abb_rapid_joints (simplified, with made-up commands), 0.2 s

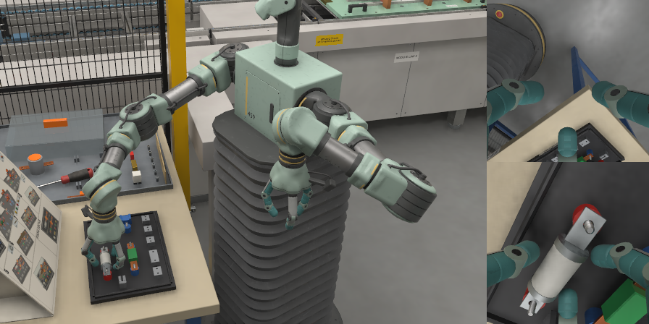R joints 77 -1 -87 48 -134 100 38, 606 10 896, 2 -1 -100, -95 32 -2, 47, tips 0 -35 147, 25 16 146, -26 15 146. L joints 96 78 -63 131 -127 148 58, 300 371 1159, 0 0 -100, 50 87 0, 47, tips 0 32 146, 27 -16 146, -27 -16 147. Torso joints 429. Base. Camera 1025 1187 2027, -49 -67 -56, -82 57 3
T_ROB_R: MoveAbsJ [76.8,-0.9,-87.3,48.3,-133.8,99.8,37.5], v10, fine, tool0;
T_ROB_R: g_MoveTo 47.4;
T_ROB_R: Set_thumb [0.0,-35.3,146.8];
T_ROB_R: Set_index [25.5,16.0,146.3];
T_ROB_R: Set_middle [-25.6,14.9,145.9];
T_ROB_L: MoveAbsJ [95.7,78.1,-63.1,131.3,-126.9,148.4,58.0], v10, fine, tool0;
T_ROB_L: g_MoveTo 46.9;
T_ROB_L: Set_thumb [0.0,31.5,146.2];
T_ROB_L: Set_index [27.2,-15.7,146.3];
T_ROB_L: Set_middle [-27.1,-16.1,147.0];
Set_torso [429.4];
Set_base [0.0,0.0,0.0];

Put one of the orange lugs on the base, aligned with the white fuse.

T_ROB_R: g_MoveTo 50.0;
T_ROB_R: Set_thumb [0.0,-33.5,146.1];
T_ROB_R: Set_index [28.4,16.3,146.4];
T_ROB_R: Set_middle [-28.4,16.6,146.2];
T_ROB_L: g_MoveTo 47.1;
T_ROB_L: Set_thumb [0.0,31.6,146.2];
T_ROB_L: Set_index [27.8,-16.1,147.0];
T_ROB_L: Set_middle [-27.4,-16.2,147.1];
Set_base [0.1,0.1,0.0];
